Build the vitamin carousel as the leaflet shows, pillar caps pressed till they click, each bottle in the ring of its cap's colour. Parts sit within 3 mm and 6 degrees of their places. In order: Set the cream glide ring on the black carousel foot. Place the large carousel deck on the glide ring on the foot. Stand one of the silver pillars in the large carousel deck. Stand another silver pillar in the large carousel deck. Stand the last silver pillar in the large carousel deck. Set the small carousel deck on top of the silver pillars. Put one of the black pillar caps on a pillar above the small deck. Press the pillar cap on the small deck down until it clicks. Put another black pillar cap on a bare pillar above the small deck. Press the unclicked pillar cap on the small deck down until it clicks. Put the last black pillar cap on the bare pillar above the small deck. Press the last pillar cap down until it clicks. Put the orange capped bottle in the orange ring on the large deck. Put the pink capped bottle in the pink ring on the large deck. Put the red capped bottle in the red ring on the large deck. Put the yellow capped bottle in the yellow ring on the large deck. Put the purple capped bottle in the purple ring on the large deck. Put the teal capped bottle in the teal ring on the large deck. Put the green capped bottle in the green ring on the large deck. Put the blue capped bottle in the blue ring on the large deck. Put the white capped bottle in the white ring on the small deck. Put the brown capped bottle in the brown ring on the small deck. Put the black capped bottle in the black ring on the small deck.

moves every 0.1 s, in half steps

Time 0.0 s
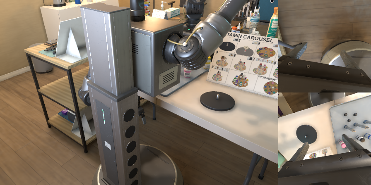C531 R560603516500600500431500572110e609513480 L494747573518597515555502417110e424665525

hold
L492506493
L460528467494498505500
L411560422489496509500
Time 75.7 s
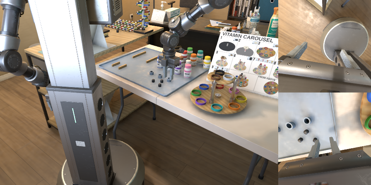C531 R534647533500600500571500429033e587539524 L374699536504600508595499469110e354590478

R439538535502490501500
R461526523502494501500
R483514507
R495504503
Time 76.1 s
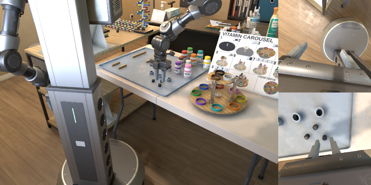C531 R525652538500600501574500433033e581548535 L374699536504600508595498469110e354590478

hold
hold
hold
R500506500
R501516498498500499500
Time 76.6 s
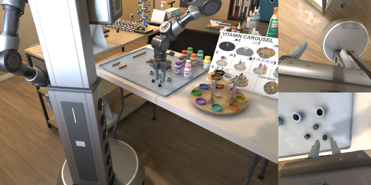C531 R525653538500600501574500433033e581548535 L374699536504600508595498470110e354590478

R501528498
R499534497
R499532497
R500522500
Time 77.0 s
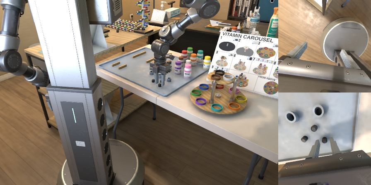C531 R525658537500600500574499433033e579551535 L374699536504600508595498470110e354590478

R500512500
hold
hold
R500500500500500500474
hold
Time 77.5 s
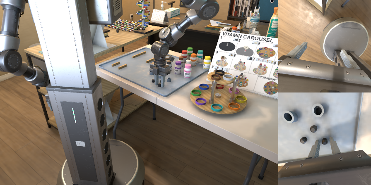C531 R525660537500600500574500433033e578552535 L374699536504600508595498470110e354590478

hold
hold
hold
hold
R503498499
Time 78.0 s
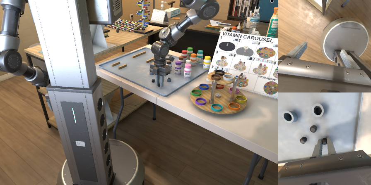C531 R525660537500600500574500433017e579552535 L374699536504600508595498470110e354590478

R508490496500504500500
R513482493500510500500
R528466486500520500500
R543452478500528500500e536446453
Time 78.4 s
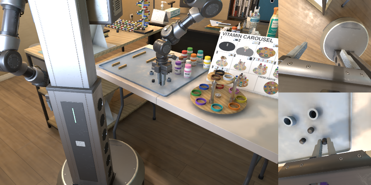C531 R529656536500600500568499427017e581549532 L374699536504600508595498470110e354590478

R555440471500536500500e545432430
R559434466500540500500e542426421
R561432465500542500500e537424409
R561432467500542500500e529422406
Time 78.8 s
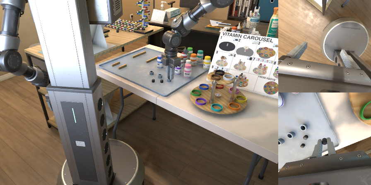C531 R538645530500600500550500413017e589536518 L374699536504600508595499469110e354590479

R561434467500542500500
R563434465500542500500
R566438464500542500500
R567442460500542500500
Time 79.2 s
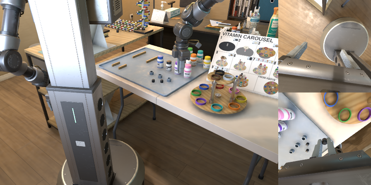C531 R552631523500600500521500402017e592521498 L374699535504600508595498470110e354590479

R570446457500542500500
R573450456500542500500
R573456454500542500500e472454397
R576462452500542500500
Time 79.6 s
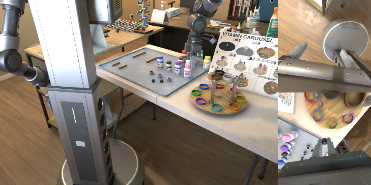C531 R566622514500600500493500400017e588510477 L374699536504600508595498470110e354590479

R577470449500542500500
R578476445499542497500
R576482444499542497500e470472442
R579488443501542498500e473482454
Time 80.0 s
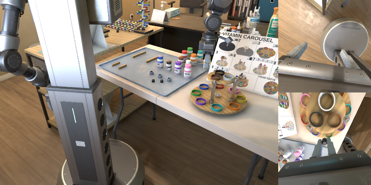C531 R581617504500600500466500406017e582503463 L374699535504600508595498470110e354590478

R579496443500542500500e477488461
R578502439500542500500e482494471
R575508440500542500500e488498479
R575512440501540498500e490504484
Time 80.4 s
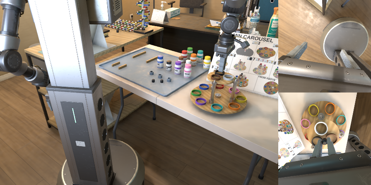C531 R596618493500600500441500419017e578501456 L374699535504600508595498469110e354590478

R572514445499538497500
R565514447498536499500
R547512462500528500500
R531510474500518500500
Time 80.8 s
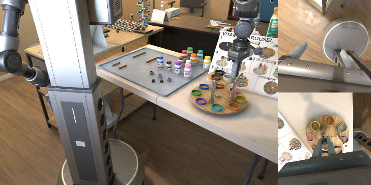C531 R607621484500600500425500434017e578503456 L374699535504600508595499470110e354591478

R514506488
hold
hold
hold
R499504502
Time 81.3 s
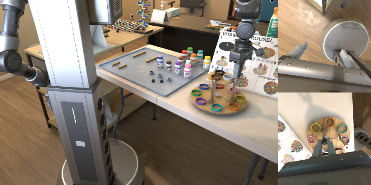C531 R608621483500600500424500435017e578504456 L374699536504600508595498469110e354591478

R499508502
R499512502
R500514500
R498516499
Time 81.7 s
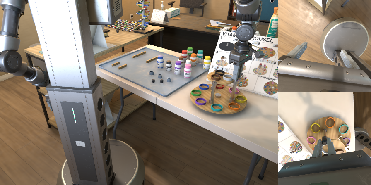C531 R608623483500600500424500435017e579505457 L374699536504600508595498469110e354591478

R498514499500500500510
R499510502500500500508
R500504500
hold
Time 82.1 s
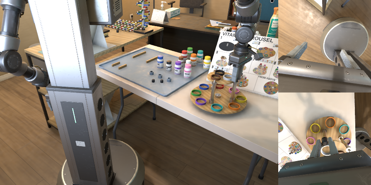C531 R608625483500600500424500435025e579506458 L374699536504600508595498470110e354591478

R500498500
R500490500
R500482500
R501478498
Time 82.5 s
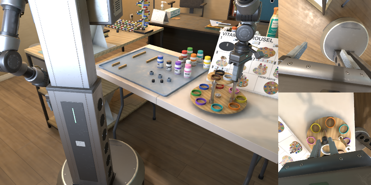C531 R608623483500600500424500435025e579505457 L374699535504600508595499470110e354591478

R498478499
R500486500
R500494500
hold
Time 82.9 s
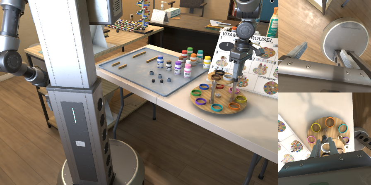C531 R608621483500600500424500435025e578503456 L374699535504600508595498470110e354591478

R500500500501500498475
hold
hold
hold
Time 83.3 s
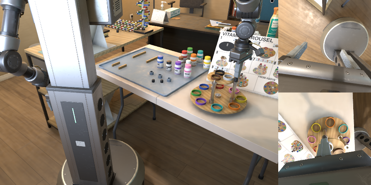C531 R608621483501600500424501435000e578503456 L374699535504600508595498470110e354591478

hold
R500504500
R500508500
R500512500
